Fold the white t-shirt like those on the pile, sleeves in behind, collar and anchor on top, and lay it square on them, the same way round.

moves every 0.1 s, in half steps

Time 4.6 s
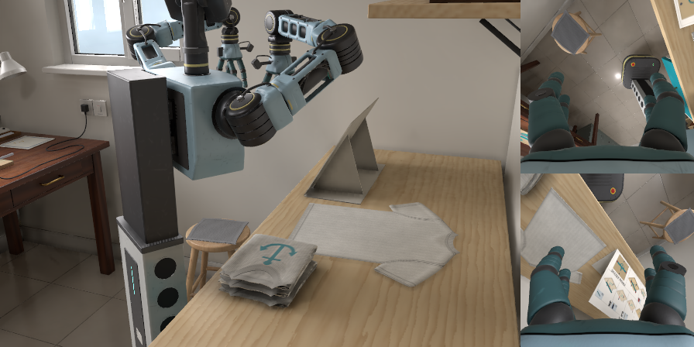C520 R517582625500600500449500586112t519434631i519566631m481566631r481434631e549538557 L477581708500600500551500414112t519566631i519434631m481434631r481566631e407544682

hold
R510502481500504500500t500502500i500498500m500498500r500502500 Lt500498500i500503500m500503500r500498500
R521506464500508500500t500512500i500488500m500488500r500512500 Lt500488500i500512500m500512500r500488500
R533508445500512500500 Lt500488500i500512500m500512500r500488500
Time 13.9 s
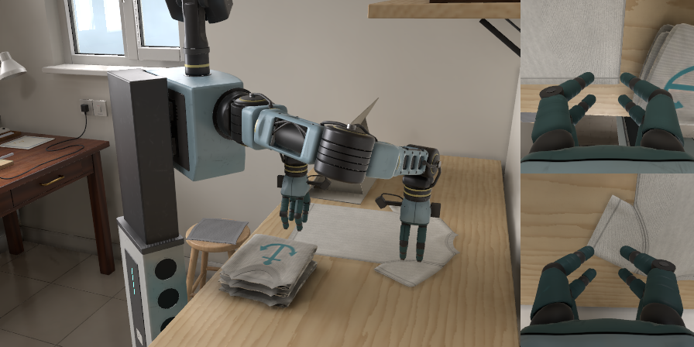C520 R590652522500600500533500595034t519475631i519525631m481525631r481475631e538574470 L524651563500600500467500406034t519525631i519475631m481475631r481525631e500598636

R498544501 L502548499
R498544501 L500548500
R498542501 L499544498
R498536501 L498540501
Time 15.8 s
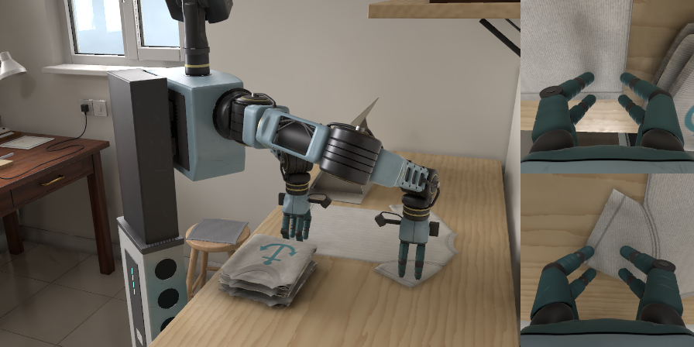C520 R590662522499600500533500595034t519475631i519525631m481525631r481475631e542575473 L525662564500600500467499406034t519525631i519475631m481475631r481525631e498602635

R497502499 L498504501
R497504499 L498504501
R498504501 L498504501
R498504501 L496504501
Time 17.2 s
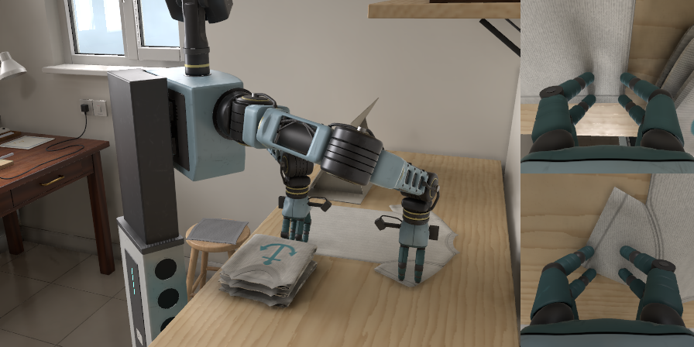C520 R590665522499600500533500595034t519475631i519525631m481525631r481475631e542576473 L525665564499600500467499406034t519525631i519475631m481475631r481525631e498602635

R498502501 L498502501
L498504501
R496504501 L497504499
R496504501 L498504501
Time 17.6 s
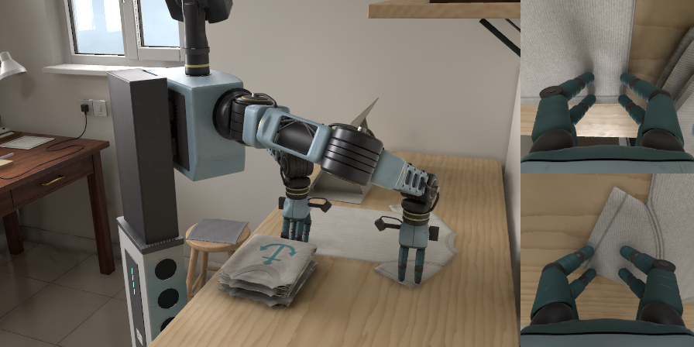C520 R590665522499600500533500595034t519475631i519525631m481525631r481475631e543576473 L525665564500600500467500406034t519525631i519475631m481475631r481525631e498603635

R498504501 L498504501
R498504501 L498504501
hold
hold
R498502501m500501501
hold
Ri500501501
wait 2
Rt500500499
Rt500505500i500495500m500495500r500504500 L498502501t500495500i500505500m500505500r500494500
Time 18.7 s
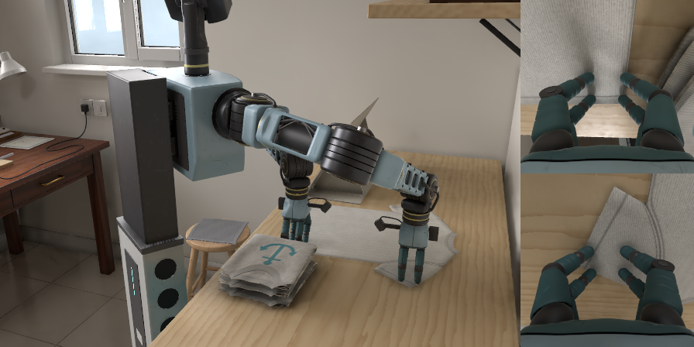C520 R590665522499600500533500595034t519475631i519525631m481525631r481475631e543576473 L525665564500600500467500406034t519525631i519475631m481475631r481525631e498603635

R499502503 L499502503
R500502504i500494500m500495500 L500502504t500494500i500505500m500505500
R500502504t500505500i500494500m500495500r500504500 L500504506t500494500i500505500m500505500r500494500
R500504504t500505500i500494500m500495500r500504501 Lt500494500i500505500m500505500r500494500
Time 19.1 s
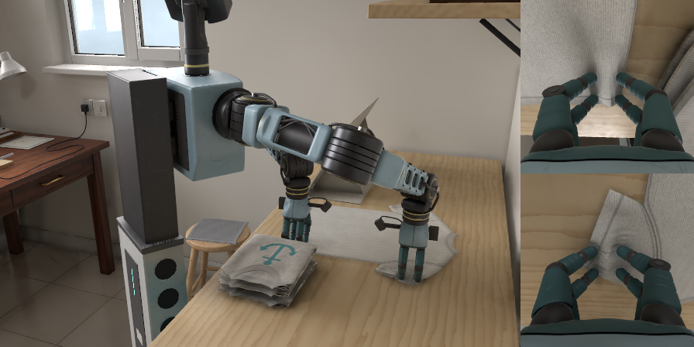C520 R590665523499600500532500595024t519480631i519520631m481520631r481479631e543576474 L525665564500600500467500406023t519518631i519479631m481479631r481519631e498602635

R500502504t500505500i500494500m500495500 L500502506t500494500i500505500m500505500r500494500
R500502504t500505500i500494500m500495500r500504500 L500502506t500494500i500505500m500505500r500494500
R500504504t500505500i500494500m500495500r500505500 L500504506t500494500i500505500m500505500r500494500
R500504506t500505500i500494500m500495500r500506500 L498504507t500494500i500505500m500505500r500494500
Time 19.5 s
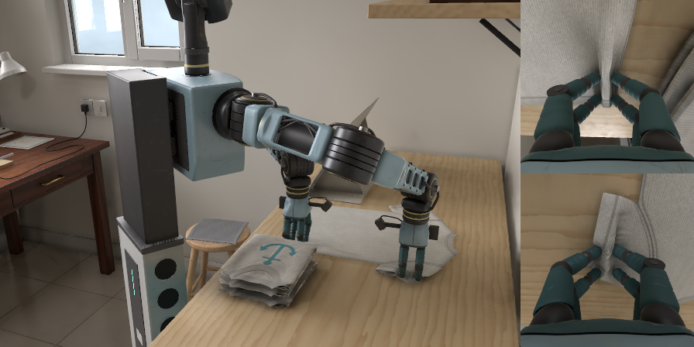C520 R591665524499600500532500595012t519486631i519514631m481515631r481483631e544576474 L526665565500600500467500406011t519511631i519484631m481485631r481512631e498602636

R500502506t500505500i500494500m500495500r500505500 L498502507t500494500i500504500m500505500r500494500
R500502504t500505500i500494500m500495500r500505500 L500504506t500494500i500505500m500505500r500494500
R500504504t500505500i500494500m500495500r500506500 L500504506t500494499i500505500m500505500r500494499
R498504505t500505500i500494500m500495500 L500504506t500493499i500505500m500506500r500493499
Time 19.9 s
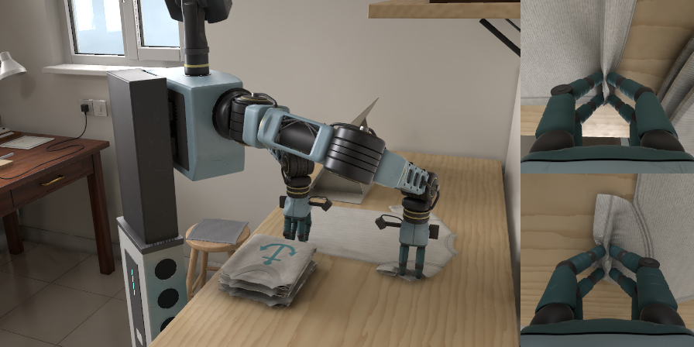C520 R591665525499600500532500595002t519491631i519509632m481509631r481489631e544576475 L526665566500600500467499406002t519506632i519488631m481488631r481508632e498602637

Rt500506500i500493499m500495500r500506500 Li500505500m500506500r500493499
Rt500501500i500498499m500495500r500506500 Lt500498499i500501499m500506499r500493499
R498504501m500494499r500507499 Lt500492496i500509496m500509496r500490495
Rt500501498m500492499r500508498 Lt500482491i500524488m500524487r500475486
Rt500508497i500489496m500490496r500511495 Lt500474484i500536478m500536476r500464474
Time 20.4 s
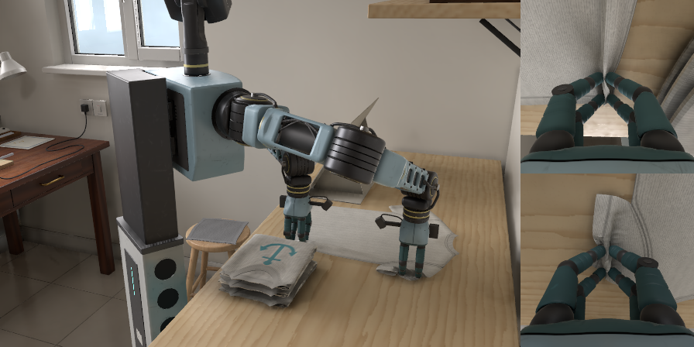C520 R591665525500600500533500595002t519491632i519509632m481508633r481491633e545576475 L526665566500600500467499406000t519504632i519488631m481490632r481506632e498602637

Rt500518491i500475486m500476486r500525485 Lt500472481i500539473m500539471r500461469
Rt500526485i500464475m500465474r500537473
R498504501500500500500t500528482i500461470m500462470r500540469
Rt500528483r500540470 Lm500539472
Ri500461471
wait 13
R498494501498500501500 L499500503498498501500
R497484503496500501500 L500496504
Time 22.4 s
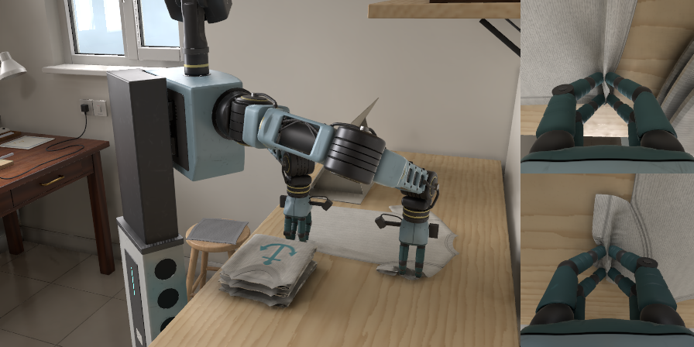C520 R591665525500600500533500595000t519492632i519508632m481507632r481491632e545576475 L526665566499600499467499406000t519504632i519489631m481490632r481506632e498602637

R500472504494500502500 L500492504494498500500
R499462509494500500500 L498488505492498501500
R501456515494500500500 L496486506490500502500
R503454518494500502500 L498484507491500504500
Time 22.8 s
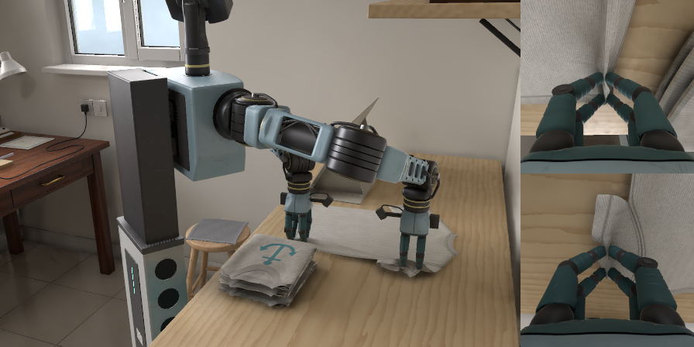C520 R592659527499600496533504594000t519492632i519508632m481507632r481491632e545576475 L526663567499600495468495406000t519504632i519489631m481490632r481506632e497602640

R505452526493500503500 L499482509489500504500
R509452531493500503500 L502482512489500504500
R510452539491500504500 L503482514489500504500
R513454546491500504500 L502484516487500505500
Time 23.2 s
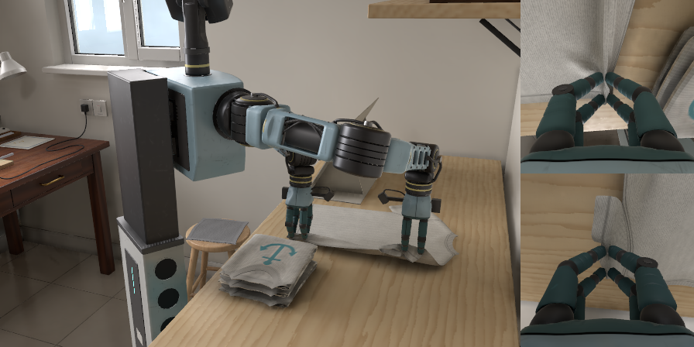C520 R593651532497600492532508594000t519492632i519508632m481507632r481491632e548575478 L527661569496599489468488406000t519504632i519489631m481490632r481506632e496602643

R517456556491500504500 L503484520487500505500
R519460561491500504500 L504486522487500505500
R520466569490500502500 L505488524486500503500
R522472575490500502500 L505490524484500504500
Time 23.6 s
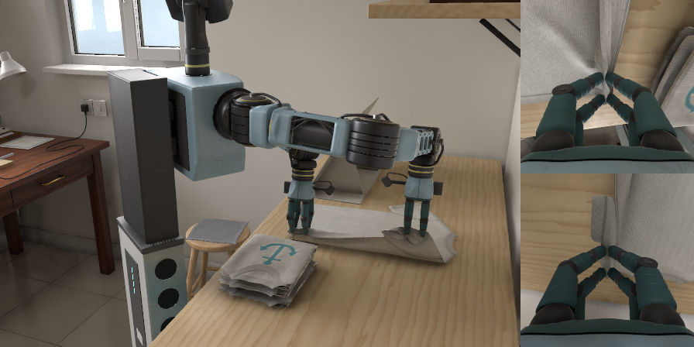C520 R597645542495599487532514594000t519492632i519508632m481507632r481491633e555574487 L528658572494598481468480407000t519504632i519489631m481490632r481506632e494602648

R523482579490500502500e547494585 L505492526485500506500
R524490581493500503500e542496589 L508496527485500506500
R523498579490500502500e537500593 L508498527485500506500
R523506577490500502500e532504597 L508502527484500504500
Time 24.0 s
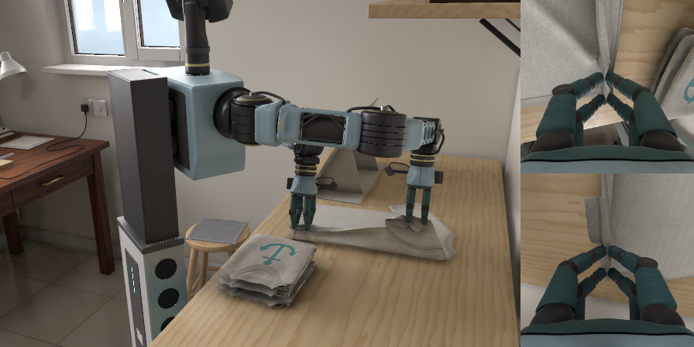C520 R601644555493598481532520593000t519492632i519508632m481507632r481491633e562573501 L529658576491596473469471410000t519504632i519489631m481490632r481506632e491603654

R522516575490500502500 L505504524487500505500
R522522571492500501500 L505506524487498505500
R520528563492500501500 L503508520487500505500
R515532556492500501500 L503510520486500503500
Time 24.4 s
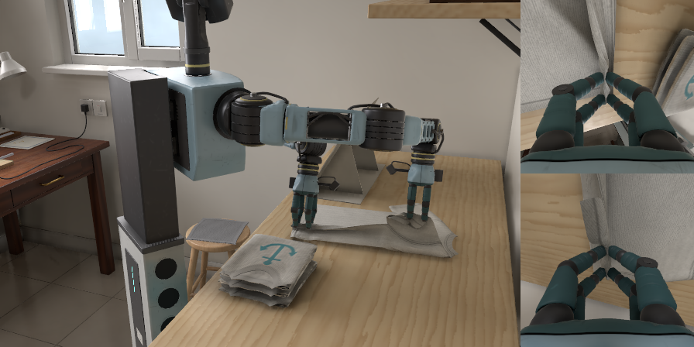C520 R605648566491597476532526591000t519492632i519508632m481507632r481491633e566576517 L530659580488593465470463412000t519504632i519489631m481490632r481506632e488605657

R512536549492500501500 L502510516486500503500
R511538541492500501500 L501512515486500503500
R508540533494500502500 L500512511489500504500
R505540526494500502500 L502512510489500504500
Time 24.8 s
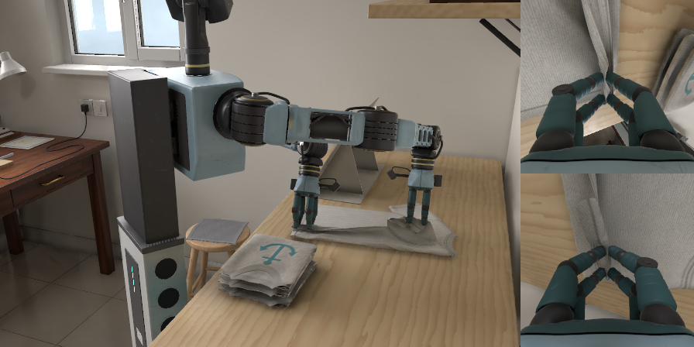C520 R607654572490595472531530590000t519492632i519508632m481507632r481491633e565580530 L531661582486590459471456415000t519504632i519489631m481490632r481506632e486607659

R503538518494500500500 L500510506491500504500
R501536513494500500500 L500510504491500504500
R501532508 L499510503493500503500
R500528504496500500500 L499508503492500501500
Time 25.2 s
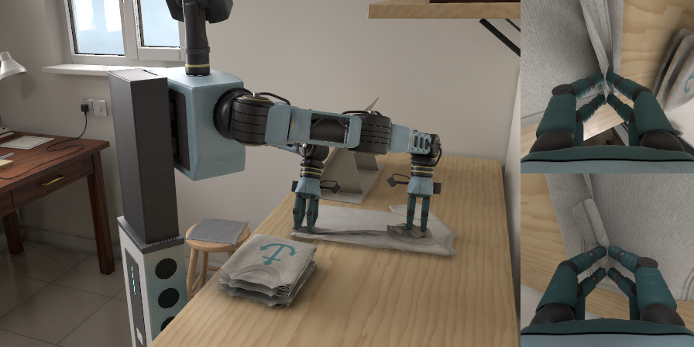C520 R608660575489594469531533589000t519492632i519508632m481507632r481491633e564584538 L531662582484587454472452417000t519504632i519489631m481490632r481506632e484609660

R499518503 L499506503i500538474
hold
hold
hold
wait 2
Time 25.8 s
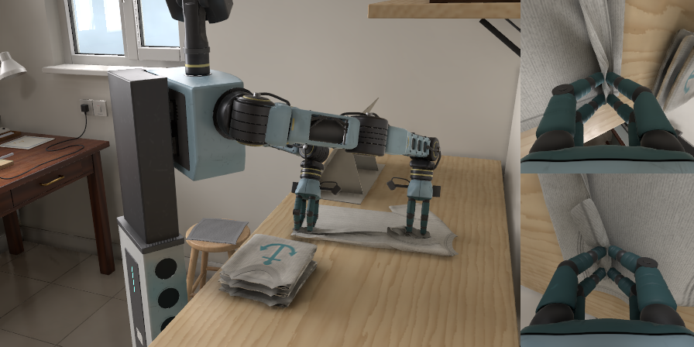C520 R608662575489594468531534589000t519492632i519508632m481507632r481491633e563586541 L532663583484587453472450418000t519504632i519489631m481490632r481506632e484609660

hold
R497498497
hold
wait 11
R494498496
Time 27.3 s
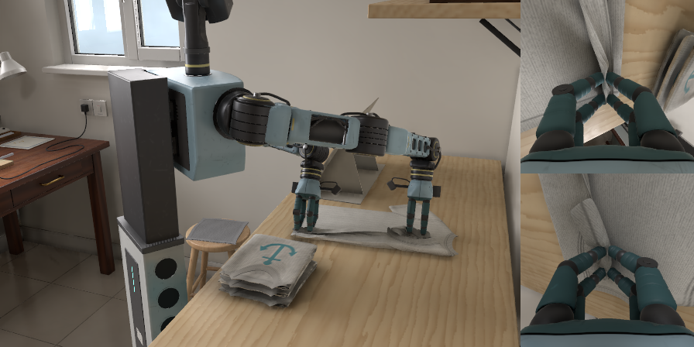C520 R608662575489594468531534589000t519492632i519508632m481507632r481491633e563586541 L532663583484587453472450418000t519504632i519489631m481490632r481506632e484609660

R493500492
R493500488 L497500499
R492500486
R492498484 L497500497
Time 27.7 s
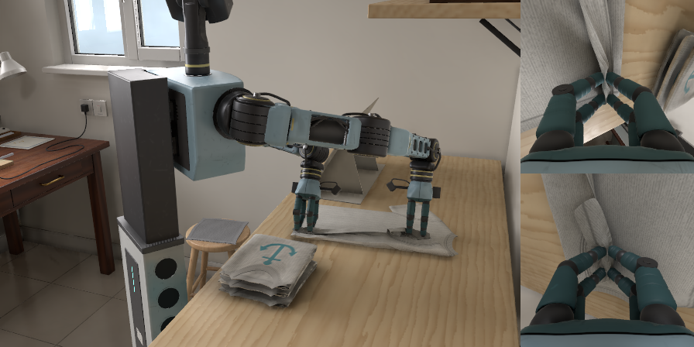C520 R608663573489594468531534589000t519492632i519508632m481507632r481491633e563586538 L532663582484587453472450418000t519504632i519489631m481490632r481506632e484609660

R491498486
L496498500
hold
hold
hold
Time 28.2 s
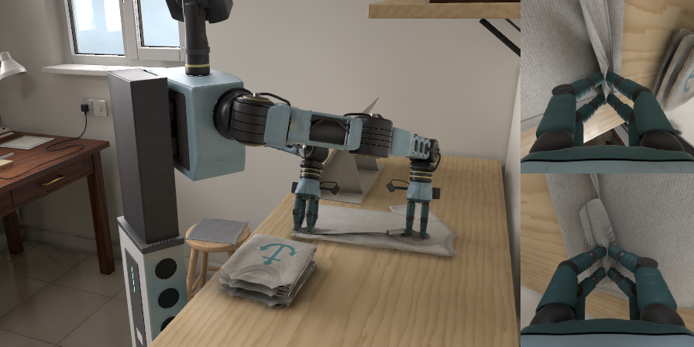C520 R607663571489594468531534589000t519492632i519508632m481507632r481491633e564585536 L531663582484587453472450418000t519504632i519489631m481490632r481506632e484609660

Rt500527483i500462471m500463471r500539470 Lt500473481i500537474m500538472r500462470
Rt500518490i500473482m500474482r500529481 Lt500482488i500528483m500528482r500472480
Rt500499497i500497495m500498495r500505494 Lt500502496i500506495m500506494r500496494
R497498499t500485499i500515499m500516499r500486498 Lt500517499i500490500m500489499r500515498
Rt500482500i500518500m500519500r500482499 Lt500519500i500486501m500485500r500518499
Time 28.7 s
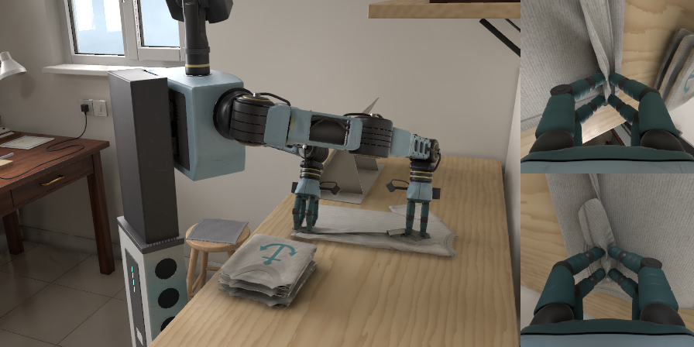C520 R607663571489594468531534589011t519485630i519512630m481513630r481487630e564585536 L531663582484587453472450418009t519513630i519487629m481488630r481511630e483609660

Rt500483501i500519501m500520501r500481500 Lt500518500i500483502m500483501r500519500
Rt500493501i500510501m500510501r500490501 Lt500507500i500491501m500492501r500509501
Rt500499500i500503500m500503500r500497500 Lt500501500i500497500
Rm500499500r500501500 L498500501t500498501r500499501
Rt500501500
Rr500501500 Li500499501r500499500
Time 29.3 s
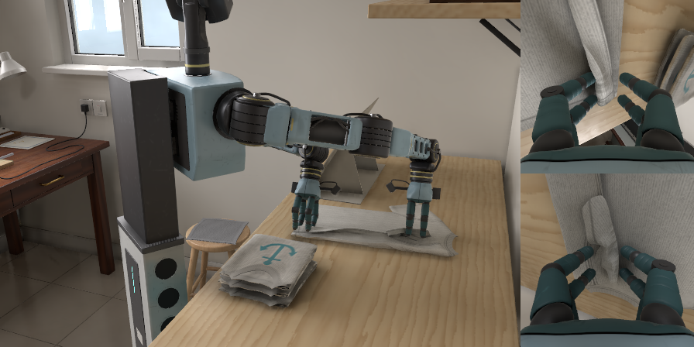C520 R607663571489594468531534589035t519475631i519526631m481526631r481475631e564585536 L531663582484587453472450418030t519523631i519477631m481478631r481523631e484609660

hold
hold
Lm500498501
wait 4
R496500500507500497500 L498500501512500498500
R495500498516500496500 L499500503523500493500i500498501m500497501
R493500498523500493500 L500498504531500491500
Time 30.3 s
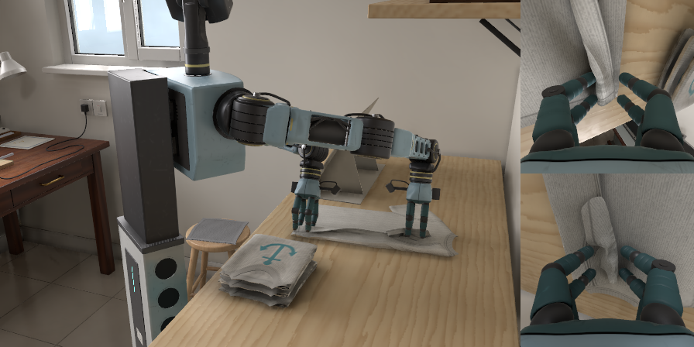C520 R607663571490596472531530590035t519475631i519526631m481526631r481475631e564585533 L532663583486590459471457415029t519523631i519478631m481477631r481523631e485608659

R493498498525500493500e506486442 L500498504534500487500
R492500501524500491500 L500498506534500487500i500498500m500498500
R492500501524500491500 L500498511536500488500
R493500503525500493500 L501500513534500489500i500500499m500501500
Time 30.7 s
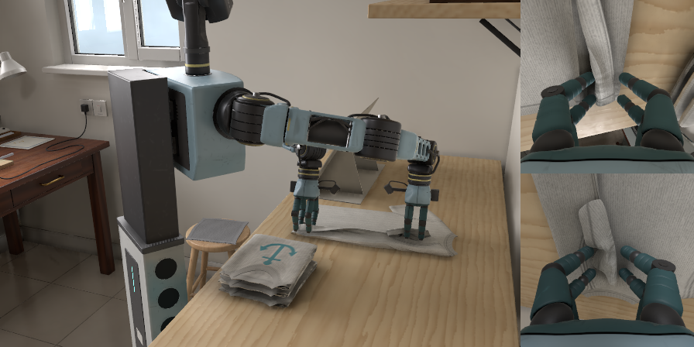C520 R606663572495599486532515593035t519475631i519525631m481526631r481475631e565583523 L532663584492597478469476408031t519523631i519476632m481475632r481523631e489604657

R495500504523500493500 L501502515536500488500
R497502508521500494500 L504502516534500487500m500501500
R498502511519500493500 L505502518534500487500
R500502517513500495500 L504502522524500491500
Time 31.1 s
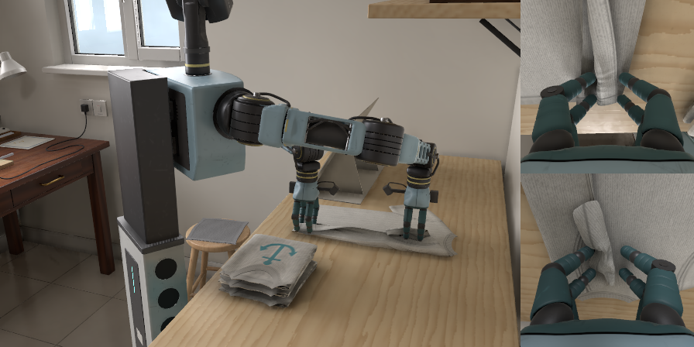C520 R606664573499600498533503594035t519475631i519525631m481526631r481475631e565583516 L533664587499600497468496405030t519523631i519477631m481476632r481523631e493600654

R501500521 L504502522
R504498526 L505500524
R506498532 L505500524
R509498535 L507500523
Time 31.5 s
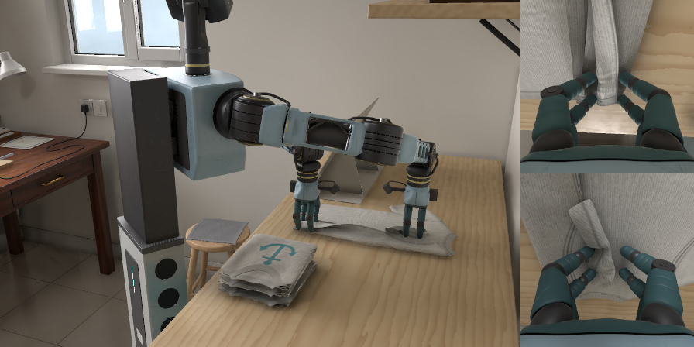C520 R607664578499600499533501594035t519475631i519525631m481526631r481475631e565584518 L534664591500600500468500405030t519523631i519477631m481476632r481523631e493599654

R510498537 L507500523
R510498539 L507500525
R512498543 L505500526
R512498543 L505500526
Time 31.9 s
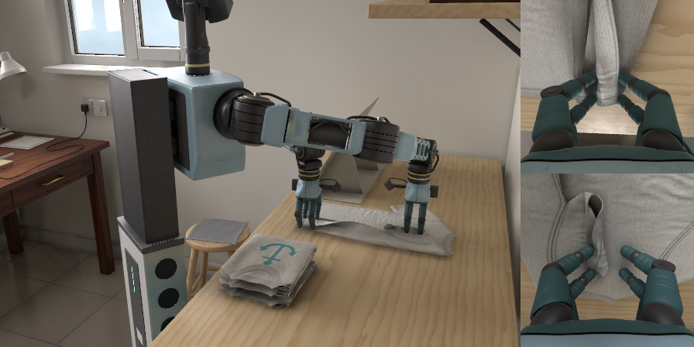C520 R610664584499600499533501595035t519475631i519525631m481526631r481475631e565585526 L536664595500600500468500405030t519523631i519477631m481476632r481523631e492599657

R511498541 L505498526
R510498539 L505498526
R509498535 L506498528
R510496533 L506496528
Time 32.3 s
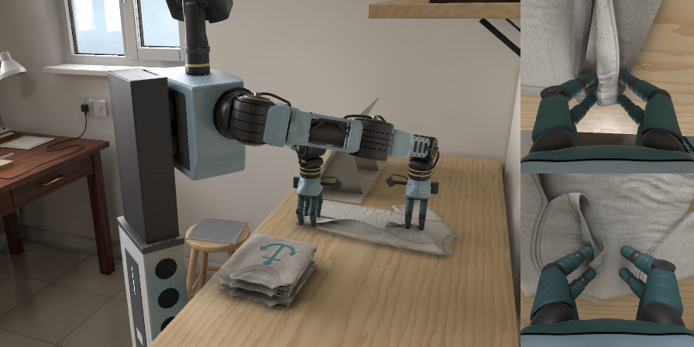C520 R612664590499600499533501594035t519475631i519525631m481526631r481475631e564586534 L537664599500600500468500405030t519523631i519477631m481476632r481523631e491598659

R508494531 L509494529
R506488528 L509490529
R504484526 L508484527
R502474523 L505476526
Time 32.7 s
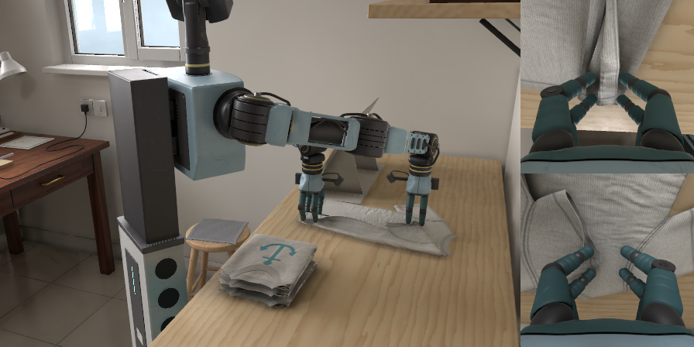C520 R614662595499600499533501595035t519475631i519525631m481526631r481475631e563586541 L539662604500600500468500405030t519523631i519477631m481476632r481523631e490597662

R501466519 L504466522
R498452518 L503454518
R497440514 L504442516
R494426513 L503428514
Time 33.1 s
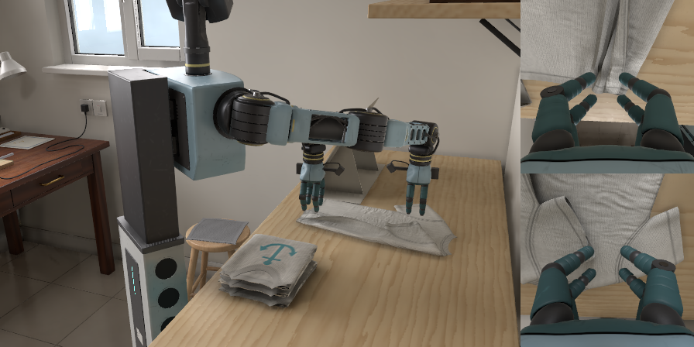C520 R614655598500600499533501595035t519475631i519525631m481526631r481475631e562584543 L540655607500600500468500405030t519523631i519477631m481476632r481523631e490593664

R492422512e507460497 L502422512e501474513
R493440509 L500440506
R493464505
hold
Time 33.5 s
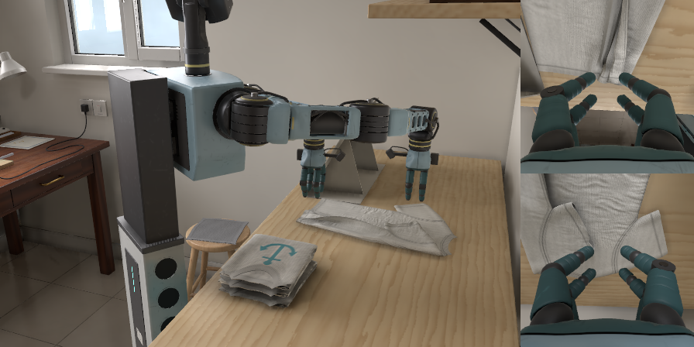C520 R613646600500600500533501594035t519475631i519525631m481526631r481475631e564578542 L540646608500600500468500405030t519523631i519477631m481476632r481523631e490590666

hold
hold
hold
L489512489500506500500t500489500i500511501m500507500r500489500
L481526479500512500500
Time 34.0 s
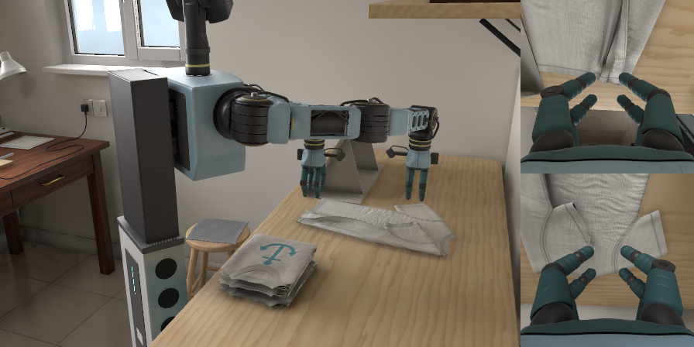C520 R613646600500600499533501594035t519475631i519525631m481526631r481475631e564578542 L540646608500600500467500405027t519521632i519478631m481477632r481522631e490590666

L476536471500516500500t500494500i500510500r500495500
L476538471500516500500t500496499m500507499r500495499
L481538477500516500500t500497499i500504499r500496499
L484538485498516501500t500493498i500508497m500509497r500491497
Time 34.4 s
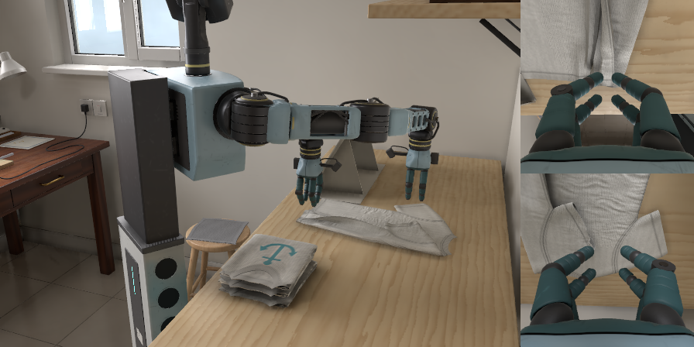C520 R613646599500600499533501594035t519475631i519525631m481526631r481475631e564578542 L537652603500600501459501409009t519513631i519488631m481485631r481513631e490593664

L488536490498512501500t500498499i500503499m500503499r500498499
L489536493t500501501i500499501m500501501r500501501
L492534497t500503501i500496501m500499501
L494534496m500499501
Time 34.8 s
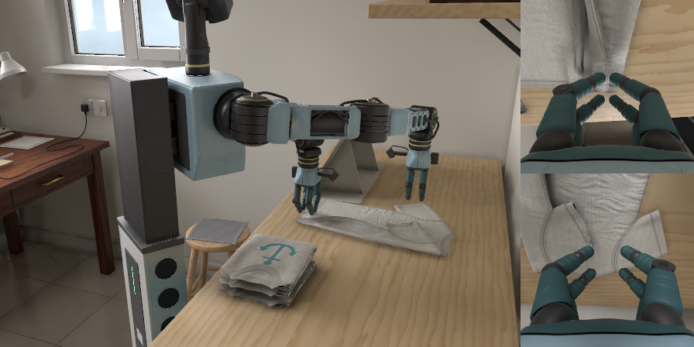C520 R613646600500600499533501594035t519475631i519525631m481526631r481475631e564578542 L535658602499600500454500411005t519511631i519490631m481488631r481511631e490595663

L495532498
L496530500
L496520500
hold
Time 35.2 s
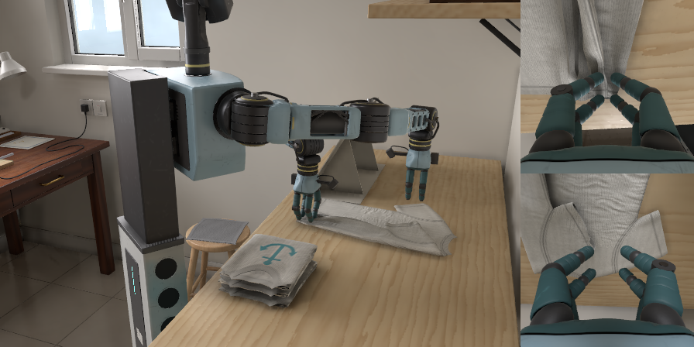C520 R613646599500600499533501594035t519475631i519525631m481526631r481475631e564578542 L535664602499600500454500411008t519512631i519488631m481488631r481512631e490597662

hold
hold
L498500501
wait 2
Li500500501
L497502499
L496502495
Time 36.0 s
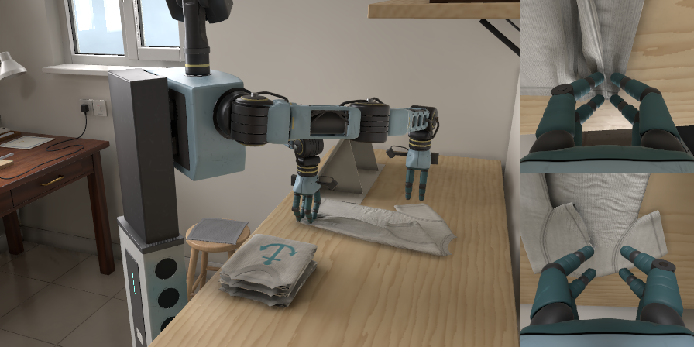C520 R613646599500600499533501594035t519475631i519525631m481526631r481475631e564578542 L535664602499600500454500411008t519512631i519488631m481488631r481512631e490598662

L493500488499498498500
L491500482499496498500
L490500478
L491502476500496500500
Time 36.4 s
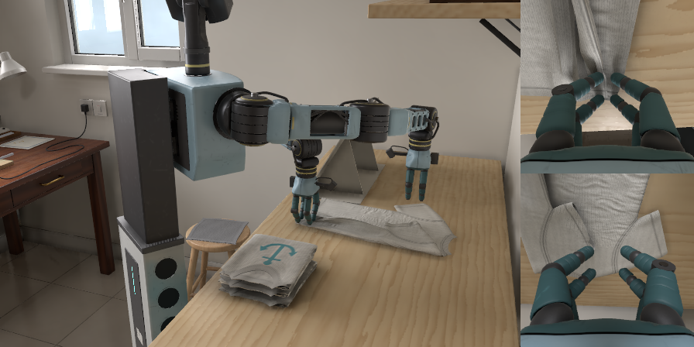C520 R613646600500600499533501594035t519475631i519525631m481526631r481475631e564578542 L534664599500600500456500410008t519512631i519488632m481488631r481512631e490598661

L490500474500496500500i500500499
L489500472500494500500
L487500471500494500500
L486502469500494500500
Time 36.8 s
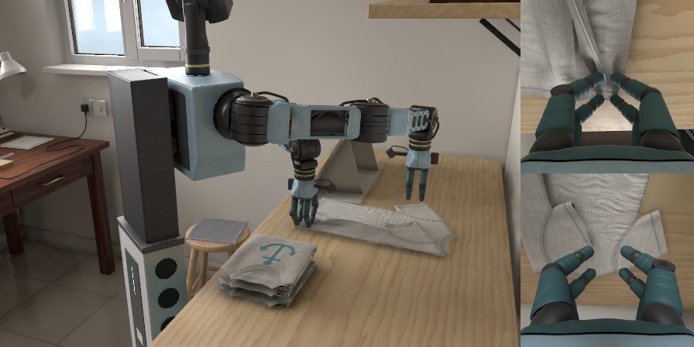C520 R613646599500600499533501594035t519475631i519525631m481526631r481475631e564578542 L532664594500600500459500409008t519512631i519488631m481488631r481512631e491599658

L486500469500494500500i500501500
L487500466500494500500
L487500466500494500500
L487502466499494498500
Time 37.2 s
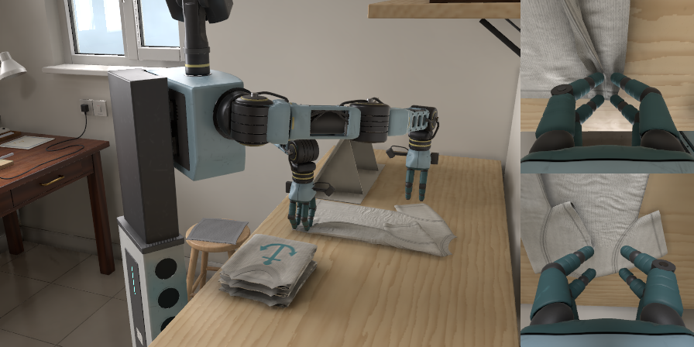C520 R613646599500600499533501594035t519475631i519525631m481526631r481475631e564578542 L531664589500600500462500408008t519512631i519488631m481488631r481512631e493600655

L486502469499494498500
L487500471499494498500
L488500473
L488500475500496500500
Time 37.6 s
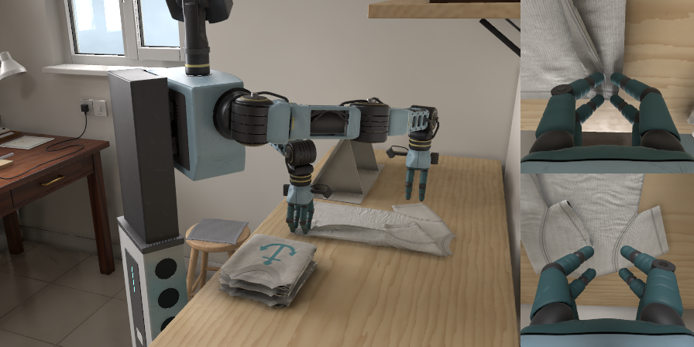C520 R613646599500600499533501594035t519475631i519525631m481526631r481475631e564578542 L529664584501600500465501406008t519512631i519488631m481488631r481512631e494601652

L489502476500496500500
L490502478500496500500
L490502480500496500500
hold
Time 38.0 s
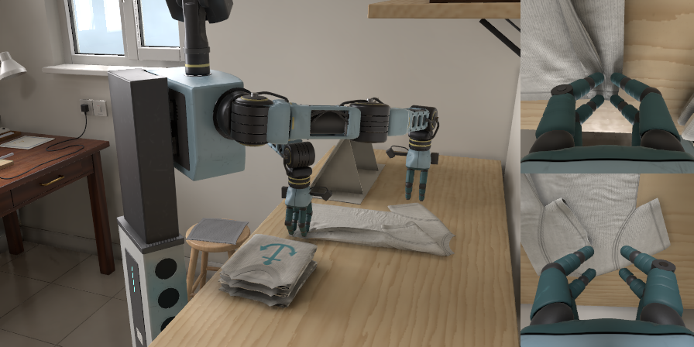C520 R613646599500600499533501594035t519475631i519525631m481526631r481475631e564578542 L528664580501600501467501406008t519512631i519488631m481488631r481512631e495601649

L495500493
Li500500501
hold
hold
L499494498
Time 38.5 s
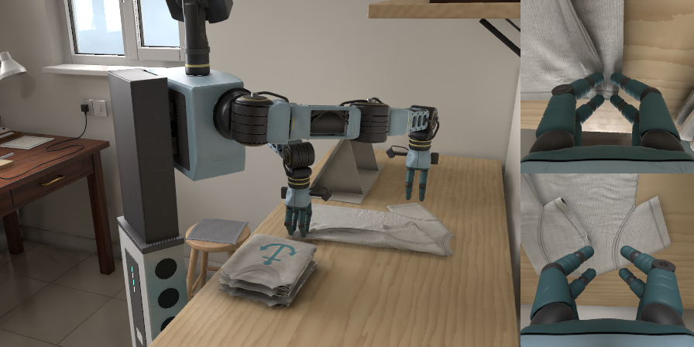C520 R613646599500600499533501594035t519475631i519525631m481526631r481475631e564578542 L528664580500600501467501406008t519512631i519488632m481488631r481512631e495601648

L500488496498500501500i500501500
L500484496i500501499
L501484497
L504488505497500499500i500500499
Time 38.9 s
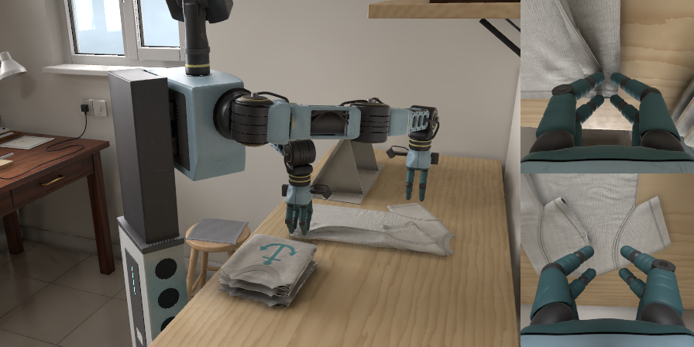C520 R613646599500600500533501594035t519475631i519525631m481526631r481475631e564578542 L528662579500600500467500406007t519512631i519489631m481488631r481512631e495601648

L507492512
L512496519
L514496525500500500500
L515496529
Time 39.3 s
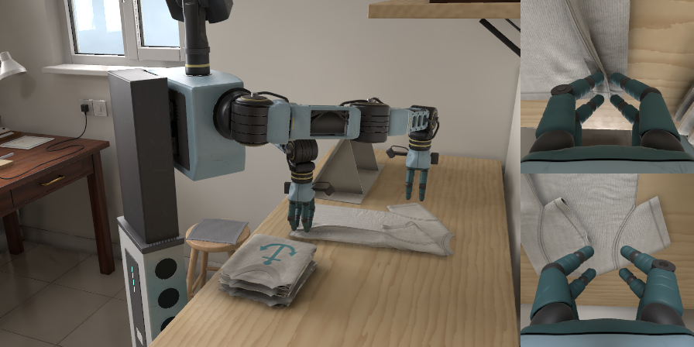C520 R613646599500600500533501594035t519475631i519525631m481526631r481475631e564578542 L530661582500600499467499406008t519512631i519488631m481488631r481512631e495600650

L515496529
L513496529
L509498531
L508498533
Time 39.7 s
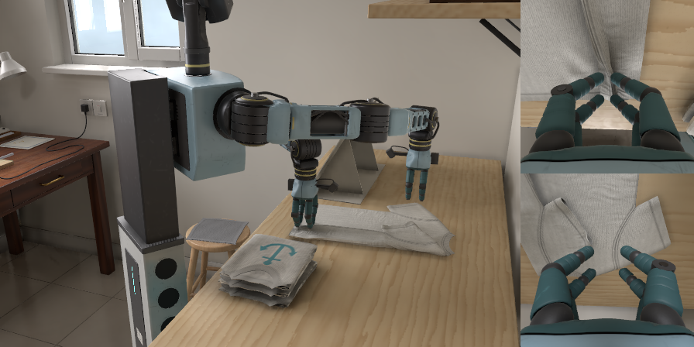C520 R613646599500600500533501594035t519475631i519525631m481526631r481475631e564578542 L533661587500600499467499406008t519512631i519488631m481488631r481512631e494599653

L508496533
L511490534
L512482536
L512470536
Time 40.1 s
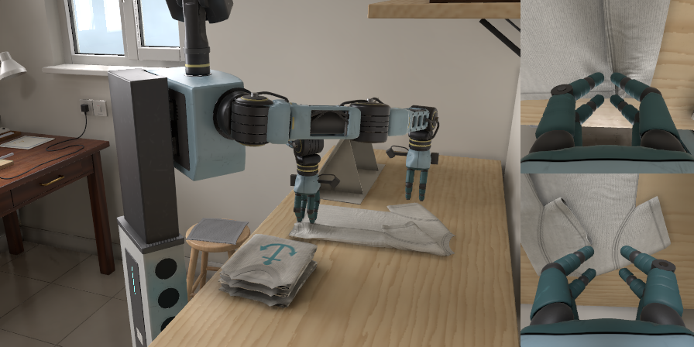C520 R613646599500600500533501594035t519475631i519525631m481526631r481475631e564578542 L535659593500600499467499405008t519512631i519488631m481488631r481512631e493598656

L510458539
L510446539
L511438541
L511430541
